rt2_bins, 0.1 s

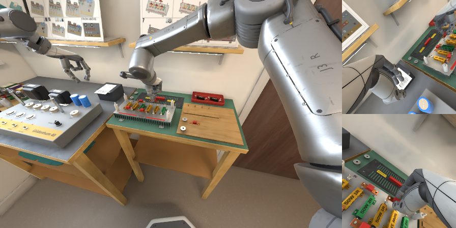R 658 43 87, 0 0 -100, 95 -32 0, 1, tips 16 38 134, 17 61 135, 7 48 68, -11 47 60. L 705 382 189, 0 0 -100, -79 62 0, 21, tips 15 -32 134, 26 -69 136, 7 -70 135, -11 -44 71. Base. Head -5 41. Camera 140 -5 421, 75 -6 -65, -8 -100 0

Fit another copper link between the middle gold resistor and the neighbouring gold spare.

0 128 128 125 128 128 128 255 128 128 128 128 128 128 128 128 128 128 128 128 128 128 128 128 128 128 202 128 128 128 128 128 128 128 128 128 128 128 128 128 128 128 128 128
